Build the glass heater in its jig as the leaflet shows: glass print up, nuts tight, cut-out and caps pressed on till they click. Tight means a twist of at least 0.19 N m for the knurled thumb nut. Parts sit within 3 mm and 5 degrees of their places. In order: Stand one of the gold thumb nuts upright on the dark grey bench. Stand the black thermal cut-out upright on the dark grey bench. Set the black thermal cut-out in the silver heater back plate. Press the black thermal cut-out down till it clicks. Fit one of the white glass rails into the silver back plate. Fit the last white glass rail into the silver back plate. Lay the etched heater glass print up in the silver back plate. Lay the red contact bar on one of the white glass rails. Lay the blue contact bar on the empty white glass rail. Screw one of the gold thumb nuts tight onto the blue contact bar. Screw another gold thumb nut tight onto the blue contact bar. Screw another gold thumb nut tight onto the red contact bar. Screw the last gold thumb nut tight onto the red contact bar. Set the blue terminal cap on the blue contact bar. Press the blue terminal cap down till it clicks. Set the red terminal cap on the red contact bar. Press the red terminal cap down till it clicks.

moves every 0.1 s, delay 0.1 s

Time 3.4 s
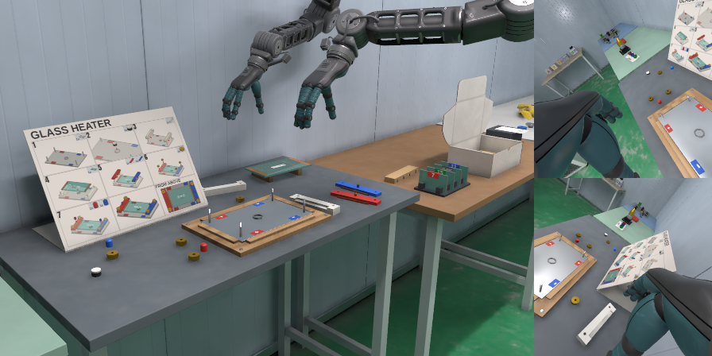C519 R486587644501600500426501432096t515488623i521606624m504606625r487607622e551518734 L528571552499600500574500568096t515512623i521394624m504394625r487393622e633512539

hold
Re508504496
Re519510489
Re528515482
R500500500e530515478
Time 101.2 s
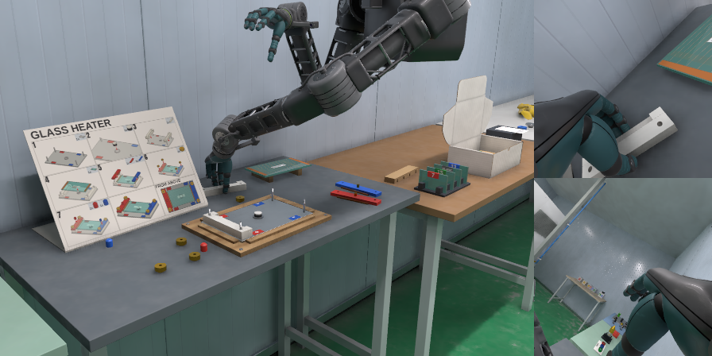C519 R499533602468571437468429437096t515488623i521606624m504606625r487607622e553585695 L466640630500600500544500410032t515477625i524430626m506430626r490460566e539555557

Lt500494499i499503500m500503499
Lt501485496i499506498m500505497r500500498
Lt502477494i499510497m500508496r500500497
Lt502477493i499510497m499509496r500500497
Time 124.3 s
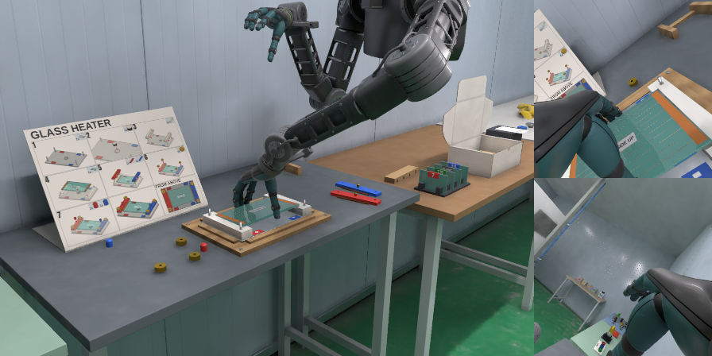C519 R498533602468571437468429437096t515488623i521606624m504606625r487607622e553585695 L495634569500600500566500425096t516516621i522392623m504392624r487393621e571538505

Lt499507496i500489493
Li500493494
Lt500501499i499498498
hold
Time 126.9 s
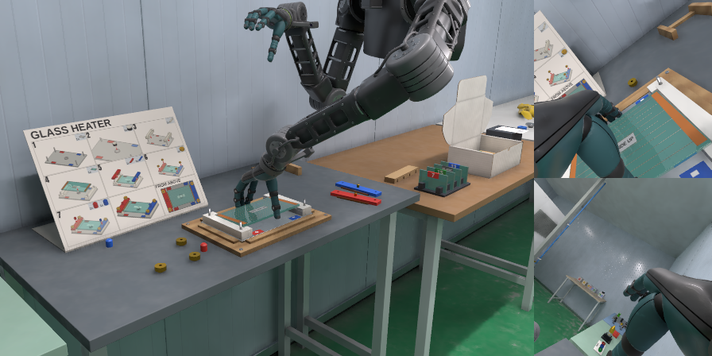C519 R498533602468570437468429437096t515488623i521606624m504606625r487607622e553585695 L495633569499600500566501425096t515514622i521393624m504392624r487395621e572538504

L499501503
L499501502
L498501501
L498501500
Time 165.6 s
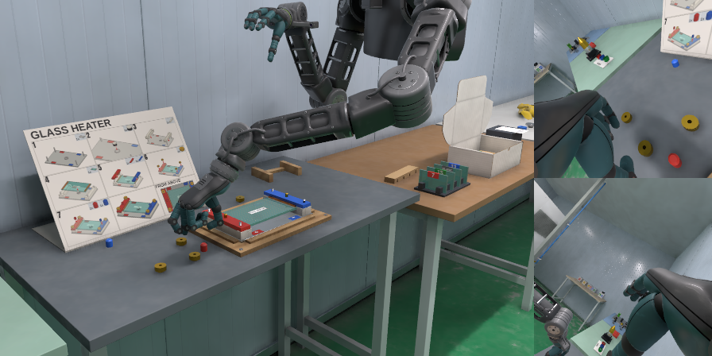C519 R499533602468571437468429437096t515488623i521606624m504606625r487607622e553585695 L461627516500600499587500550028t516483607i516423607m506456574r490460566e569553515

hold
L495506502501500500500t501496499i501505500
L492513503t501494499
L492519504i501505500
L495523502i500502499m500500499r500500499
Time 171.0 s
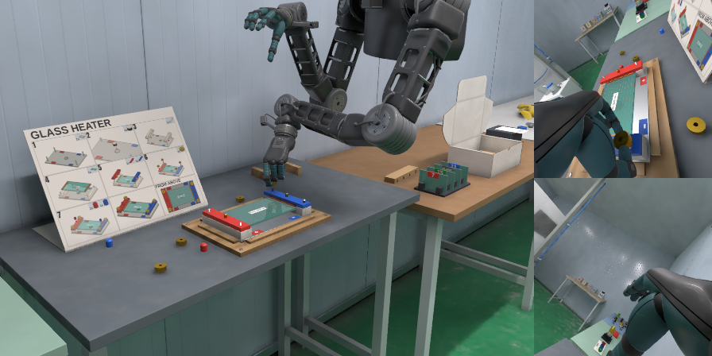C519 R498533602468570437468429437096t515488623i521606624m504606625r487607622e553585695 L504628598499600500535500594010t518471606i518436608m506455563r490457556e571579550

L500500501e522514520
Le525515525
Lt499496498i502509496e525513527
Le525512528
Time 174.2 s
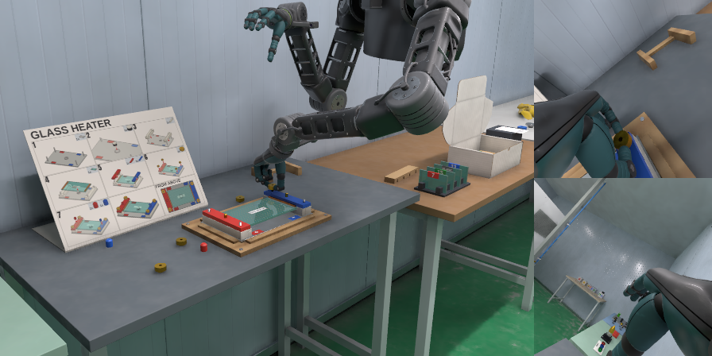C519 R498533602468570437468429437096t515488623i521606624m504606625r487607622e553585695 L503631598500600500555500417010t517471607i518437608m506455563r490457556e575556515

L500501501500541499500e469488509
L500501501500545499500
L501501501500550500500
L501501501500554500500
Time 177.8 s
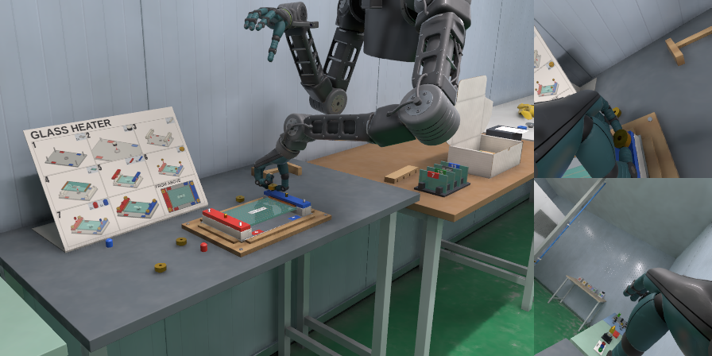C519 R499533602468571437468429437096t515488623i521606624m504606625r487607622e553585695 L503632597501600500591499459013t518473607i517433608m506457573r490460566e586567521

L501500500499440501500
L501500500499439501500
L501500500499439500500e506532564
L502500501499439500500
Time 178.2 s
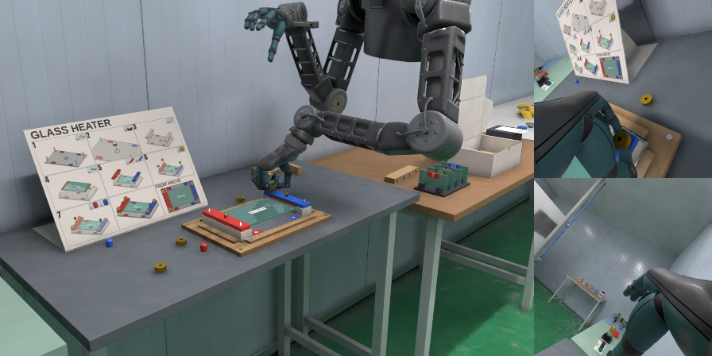C519 R499533602468571437468429437096t515488623i521606624m504606625r487607622e553585695 L504632597500600502595499531013t517473607i517433608m506457574r490460566e593579537

L501500501498440500500
L502500502498441499500t500499499e484510568
L501500502499459499500
L501500501499481499500
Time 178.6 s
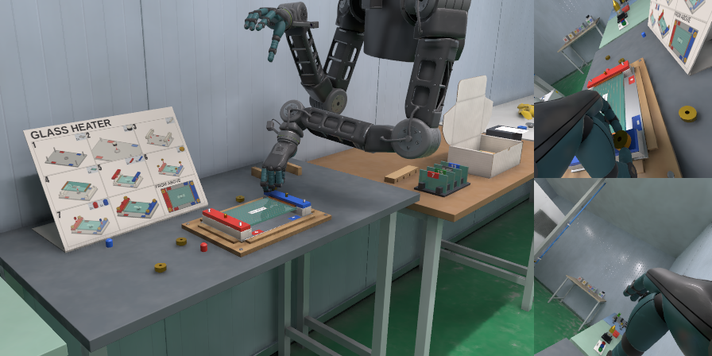C519 R499533603468571437468429437096t515488623i521606624m504606625r487607622e553585695 L504632597499600501542499591013t517473607i517433608m506457574r490460566e591587564

hold
L501500500
Li500504500
L500499500500505500500t500496499i500505498
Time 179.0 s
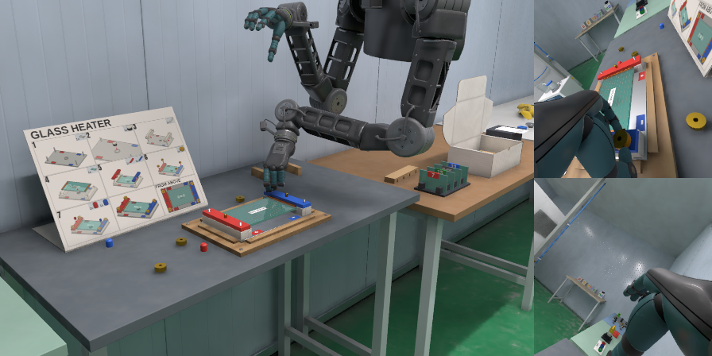C519 R498533603468571437468429437096t515488623i521606624m504606625r487607622e553585695 L504632597500600500534500594013t517473606i517433608m506457574r490460566e589587569

L500498499500512500500t501487495i502512494m500500497r500500498
L499498499500529500500t502479490i504518489r500500497
L498498499500546500500t503476488i505520487m500500497e511493448
L498498498500557500500m500500497r500500497
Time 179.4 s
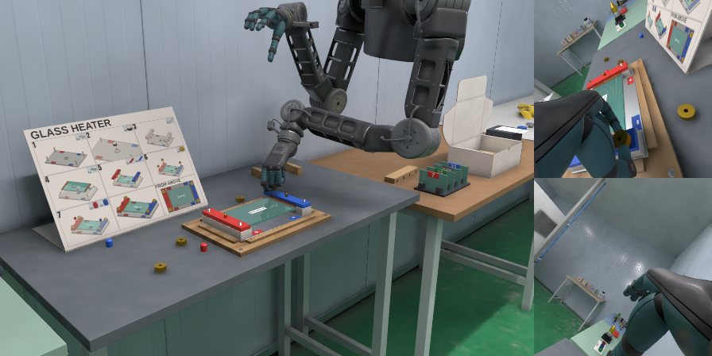C519 R499533603468571437468429437096t515488623i521606624m504606625r487607622e553585695 L504632597500600500559500581008t518470606i518437607m506457571r490460563e591587563

L497497499501560500500t502477488i504521488m500500497r500500497e505479432
L497497499501560500500t501478488m500500497
L497497500501560500500t501479489i504520489m500500497r500499497e490466438
L497498501501559500500t501481489i503519489m500500497
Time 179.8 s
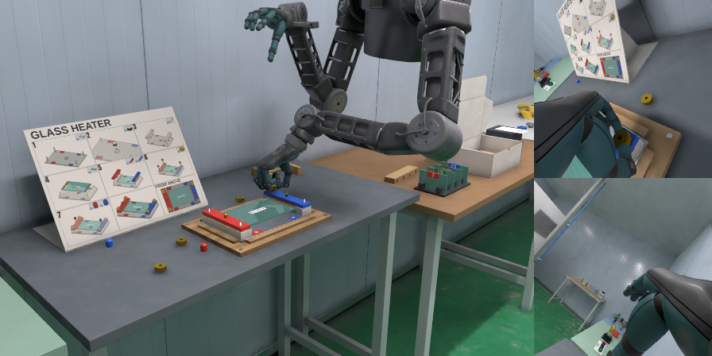C519 R499533602468570437468429437096t515488623i521606624m504606625r487607622e553585695 L504632597500600499599500511007t518469606i519436607m506457568r490460560e593579537

L497498501502558499500t501483490i502517490m500500497r500499497
L497498501502553499500t501484491i502516491m500500497
L498498502502547500500t502485492i499515492m500499498r500499498
L499498502501543500500
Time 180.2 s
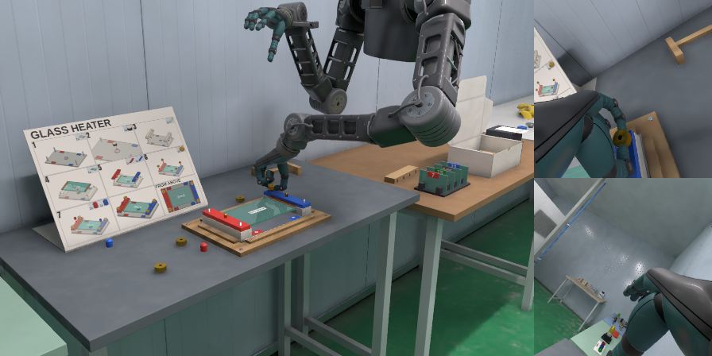C519 R499533602468570437468429437096t515488623i521606624m504606625r487607622e553585695 L503632598500600499573499432008t517469606i518437607m506456564r490458557e581561517

L498497500501542500500t503486493i503514494m500499499r500499499
L498498501501542499500i502513493m500499499e464477499
L499498502501542499500t501487493i501513493
L499498502500546499500t501488494i501512494
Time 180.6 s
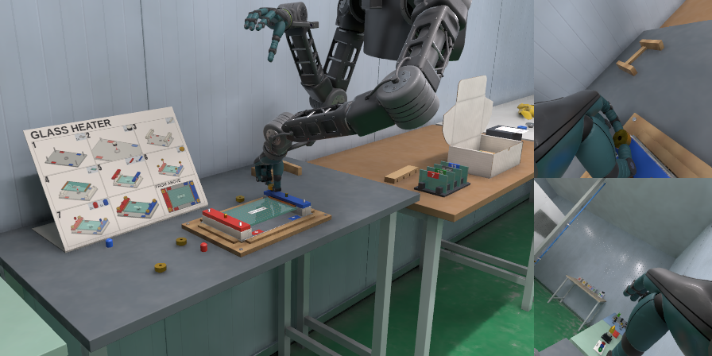C519 R499533602468571437468429437096t515488623i521606624m504606625r487607622e553585695 L503632598500600500530500405008t518469606i519436608m506455563r490457556e570554515

L500498502500550500500
L500498502500554500500
L501498502500558499500
L501498502500560499500e459495540
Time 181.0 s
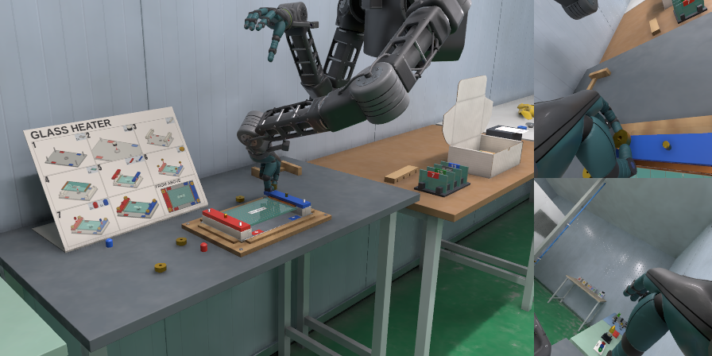C519 R499533602468571437468429437096t515488623i521606624m504606625r487607622e553585695 L503632598499600500461499408009t519469606i518436608m506455562r490457556e558553523

L502498501500560499500
L502498501500560499500
L502498501499561499500e468485540
L502498500499561500500t500488494i502511494
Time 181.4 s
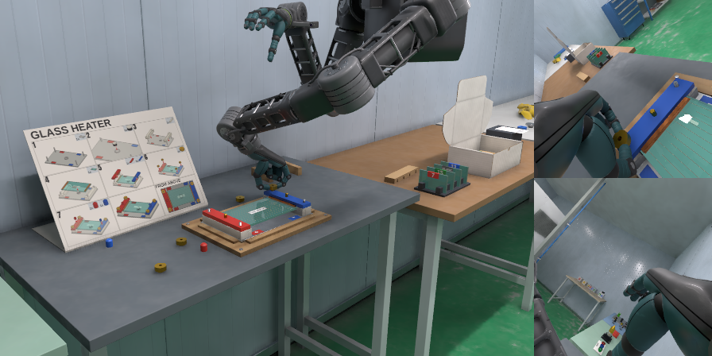C519 R498533602468571437468429437096t515488623i521606624m504606625r487607622e553585695 L504632599500600500405500468009t519470606i518436608m506455562r490457556e543551539

L502498499500559500500
L502498499500543500500e488490517
L501498499499520500500
L501498499499505500500
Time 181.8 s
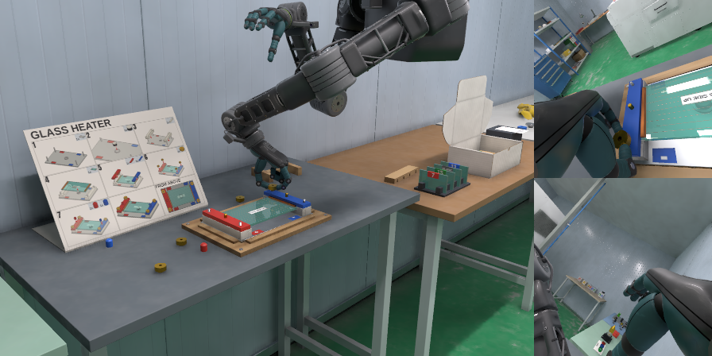C519 R499533603468571437468429437096t515488623i521606624m504606625r487607622e553585695 L504632598500600500407500537009t519470607i518436608m506455562r490457556e535546551

hold
Lt500489495i502510495
L500498499500495500500t500495498i501505498
L500498500500489500500t500501500i500499500
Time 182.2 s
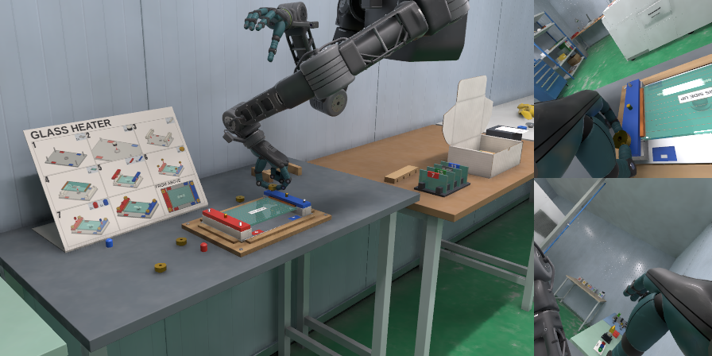C519 R498533603468571437468429437096t515488623i521606624m504606625r487607622e553585695 L504632598500600500407500538009t518470607i518436608m506455562r490457556e534545552

L500498500500473500500t500503500i500498500
L500499500500456501500t500503499i500497499
L499500499500444501500e518510469
L499501499500440500500
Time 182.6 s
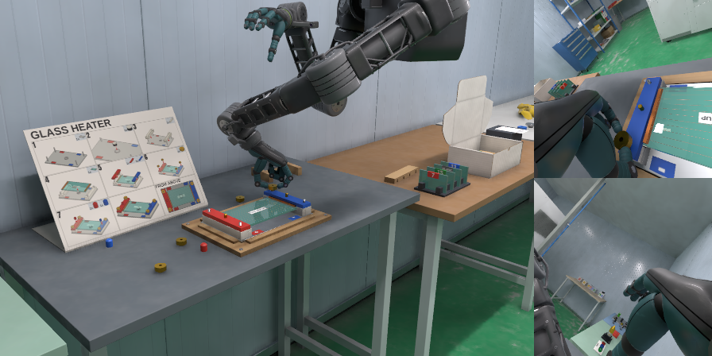C519 R498533602468571437468429437096t515488623i521606624m504606625r487607622e553585695 L504631599499600500400499494014t518473606i518433608m506455562r490457556e537547547

L498500500500440500500m500501503r500501502
L499500500500440500500m500501506r500501505e533506458
L499500499500440501500r500501505
L499501498501440501500t499499500m500500506r500501506
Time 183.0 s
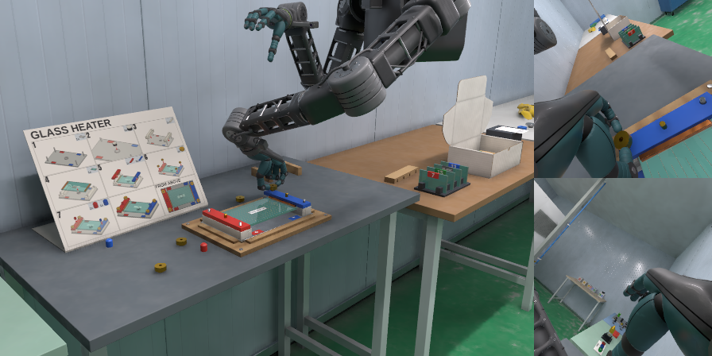C519 R498533602468570437468429437096t515488623i521606624m504606625r487607622e553585695 L503631598500600498447499415014t518474606i518433608m506456568r490458560e551551528

L500501499501443501500m500500506r500501505e538500465
L500500499501448500500r500501504
L500500500501452501500e533503480
L500500500500456501500m500500501e535513488
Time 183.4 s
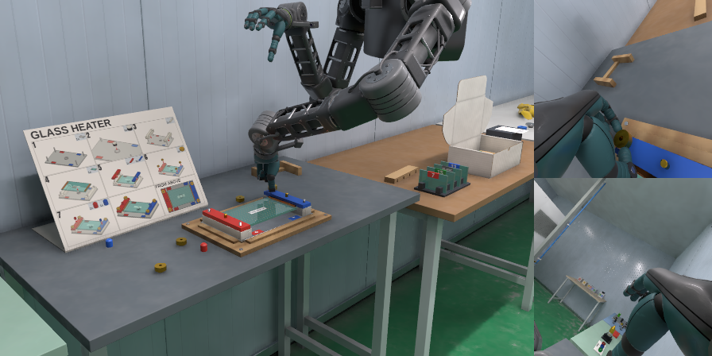C519 R499533602468570437468429437096t515488623i521606624m504606625r487607622e553585695 L503631598501600499511499401013t517473606i518433608m506456573r490460565e562550518

L502501500500459500500r500500501
L501500500500459500500
L500500500500458501500e532524506
L501500500500456501500
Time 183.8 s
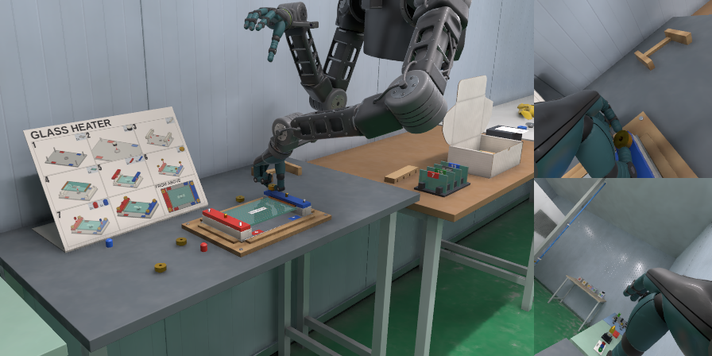C519 R498533602468570437468429437096t515488623i521606624m504606625r487607622e553585695 L503631597501600500565499424013t517473606i518433608m506456574r490460566e575556514

L502501500500452500500
L501500500499447500500
L500501500499442501500
L501501500499440501500
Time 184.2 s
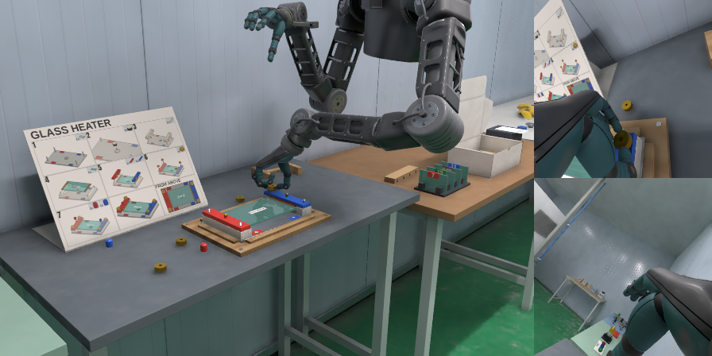C519 R499533602468571437468429437096t515488623i521606624m504606625r487607622e553585695 L503631597501600501599499483013t517473606i518433608m506456574r490460566e588569523

L502500501499439501500e507533562
L501500501499439500500
L501500501499439500500
L501500502499440499500t501500500e486515570
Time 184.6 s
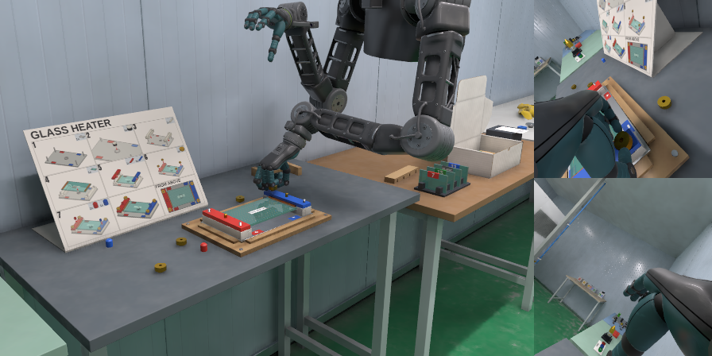C519 R499533602468571437468429437096t515488623i521606624m504606625r487607622e553585695 L504631597499600502578499563014t517473606i518433608m506456574r490460566e592583546

L501500502498453499500
L500499502498475499500
hold
hold
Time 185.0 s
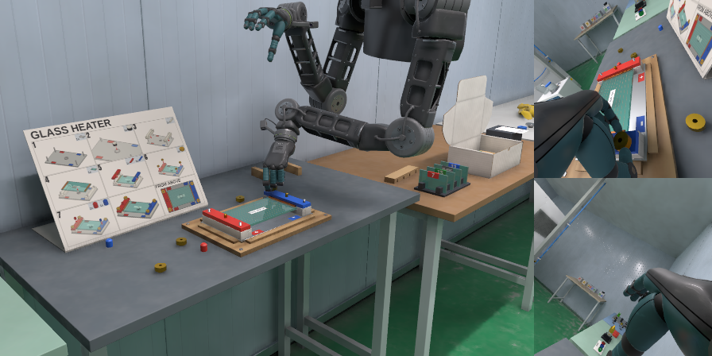C519 R498533603468571437468429437096t515488623i521606624m504606625r487607622e553585695 L504631597499600500534500594014t518474607i518433608m506456574r490460566e588587567

hold
L500500500500506500500i500505500
L500501500500514500500
L499501499500532500500t499500500i500505500e508496463
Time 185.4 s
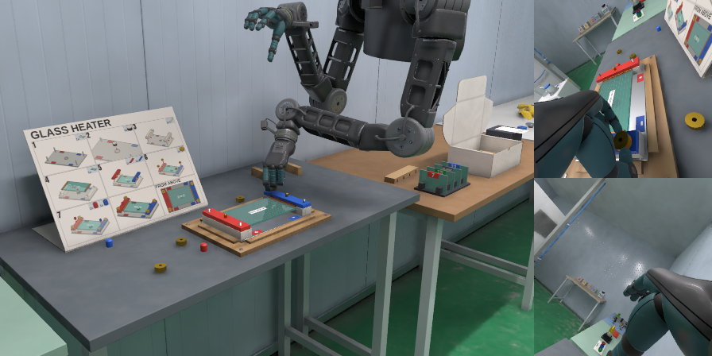C519 R498533603468571437468429437096t515488623i521606624m504606625r487607622e553585695 L504631597499600500539500592013t518474607i518435608m506456574r490460566e588587567

L498500499501549499500t500492497i501505497r500500499
L499500498501558499500t501483493i503514492m500500497r500500497
L499500499501560500500t502475488i504520487e505477433
L499500500501560500500t502476488i504520487m500500497r500500497
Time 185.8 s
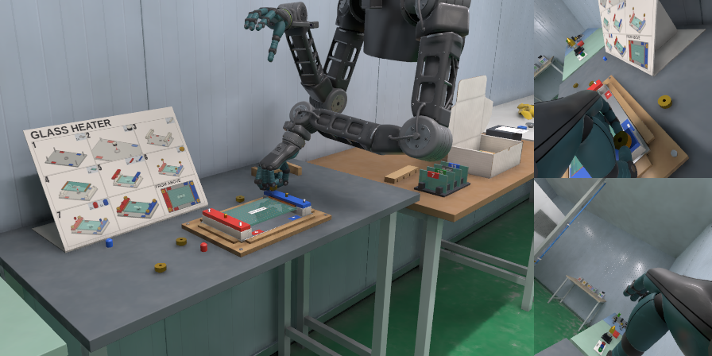C519 R499533602468570437468429437096t515488623i521606624m504606625r487607622e553585695 L504631597500600500588500547010t518472606i518437607m506456572r490460564e592584548

L498500500501560500500t502475488i504521487m500500497r500500497
L498500501501559499500t502476488m500500497e481461448
L499500501501557499500t501478489i503519489m500500497r500500497
L499500500501551500500t501479489m500500497
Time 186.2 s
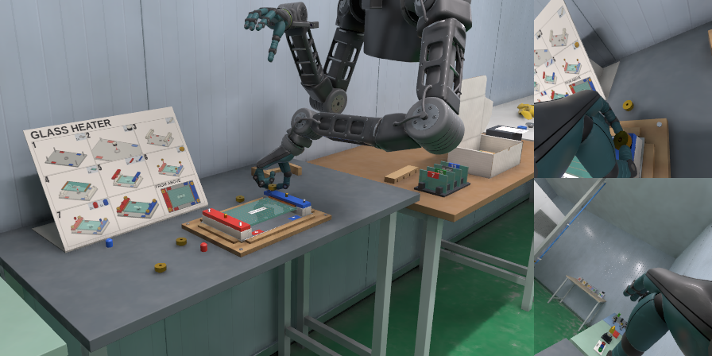C519 R499533602468570437468429437096t515488623i521606624m504606625r487607622e553585695 L503631597501600499594499466009t518471607i518436608m506456568r490460561e588571524

L499500500501545500500t501481490i503518490m500500497r500499497
L499500501501542500500i502517490m500500497r500499497
L499500502501541499500t501482490m500500497e464473494
L500500502500540499500t502483491i498516491m500499498r500499498
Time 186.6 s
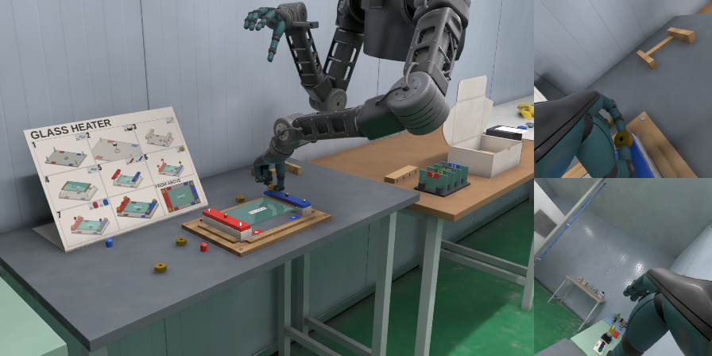C519 R498533602468570437468429437096t515488623i521606624m504606625r487607622e553585695 L503631597500600500555500416009t517471607i523436608m506456565r490459557e576557515

L500500502500540499500
L500500501500544500500t503484491r500498499
L499500501500549500500t502484492i502515492r500499500
L500500501500554500500t501485492i503514492e463499530
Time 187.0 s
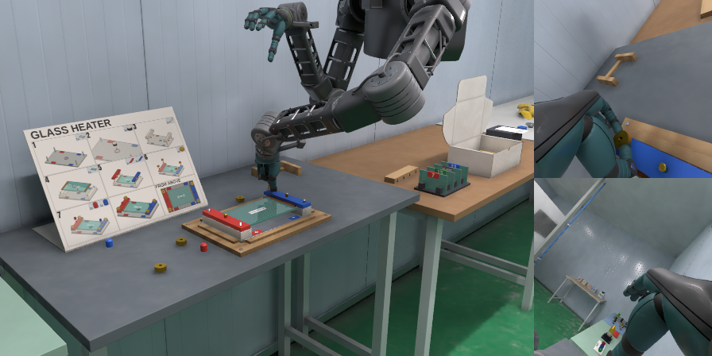C519 R499533602468571437468429437096t515488623i521606624m504606625r487607622e553586695 L503631598500600500498500400010t519470607i518436608m506455563r490457555e564552517

L501500502500558499500
L501500501500560499500
L502500501500560500500t499487494i502513493
L502500500500560500500i502514493e466491541
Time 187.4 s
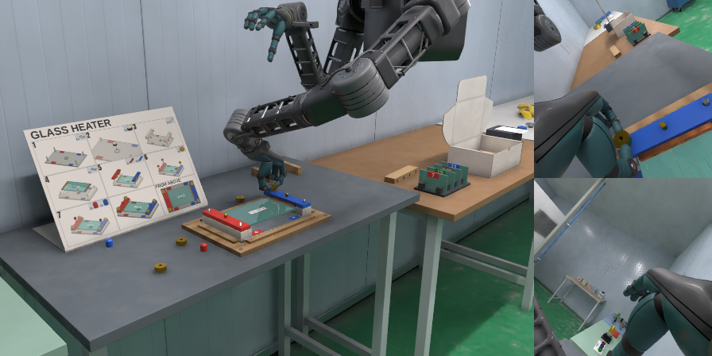C519 R498533603468571437468429437096t515488623i521606624m504606625r487607622e553585695 L503632598500600500420500440010t519470607i518436608m506455563r490457556e546551535

L502500500500560500500t500490495i502510495m500500499e468486539
L502500500499560500500t500488494i502512494
L502500499500559500500t500490495i502510495e480487529
L501500499500543500500t500492496i502509496
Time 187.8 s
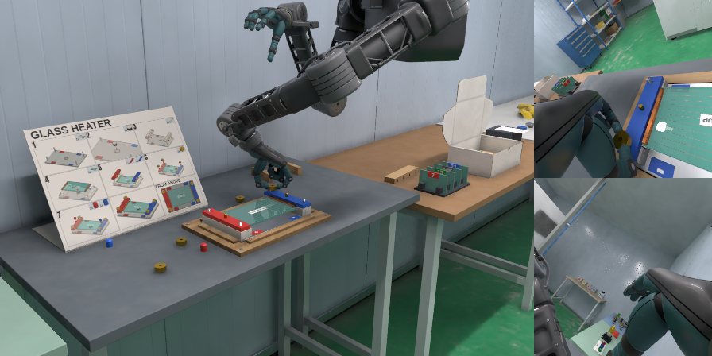C519 R498533603468571437468429437096t515488623i521606624m504606625r487607622e553585695 L504632598500600500402500520010t518471607i518436608m506455562r490457556e535546549

L501499499500520500500t500490495i502510495
Lt500489495
Lt500493497i501507497
hold
L500500500500496500500t500497499i501503499
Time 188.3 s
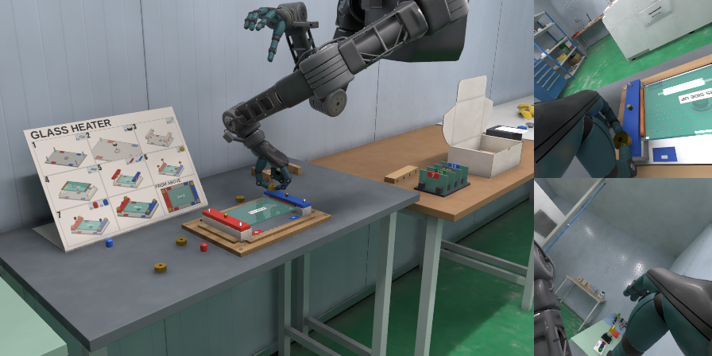C519 R498533603468571437468429437096t515488623i521606624m504606625r487607622e553585695 L504632598500600500407500538010t518471607i518436608m506455562r490457556e534544551

L500500500500490500500t500501500i500499500
L500500500500473501500t500503500i500497500
L500500500500455501500t500503500
L499500500500443500500e518509470
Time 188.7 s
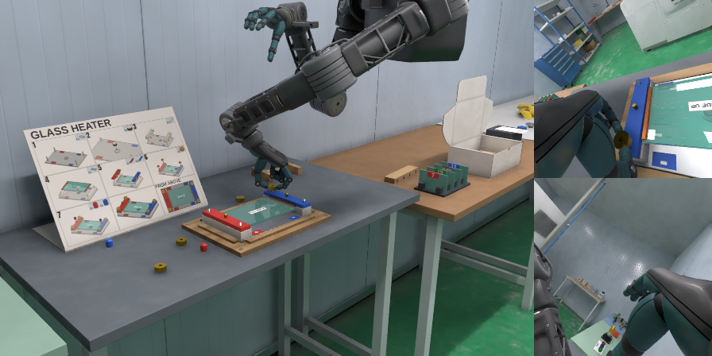C519 R498533603468571437468429437096t515488623i521606624m504606625r487607622e553585695 L504632598499600500401499513013t518473607i518434608m506455562r490457556e535545549

L498500500500440500500i500499500m500500501
L498500500500440500500t500499500m500501503r500501503
L499500499500440500500m500501506r500501505e533506458
L499500499501440500500t499499499m500500506r500501505
